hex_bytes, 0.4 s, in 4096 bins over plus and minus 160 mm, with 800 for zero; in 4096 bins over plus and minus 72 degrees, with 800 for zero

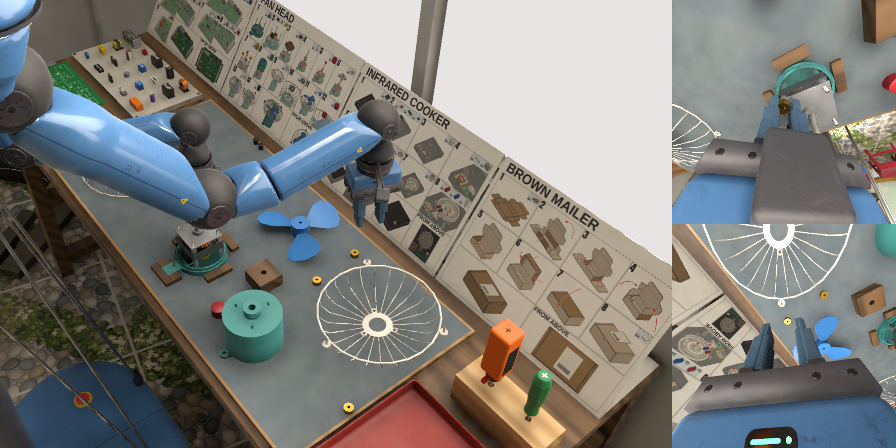R 94 942 993, 0 100 0, -96 -1 -30, 31. L -247 1031 1084, 0 100 0, 4 0 -100, 17. Base. Camera 1131, 2 70 72, 100 -3 0

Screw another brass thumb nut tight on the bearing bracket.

800800800800800800AAB7FD7FD802800801C81FFC800800800
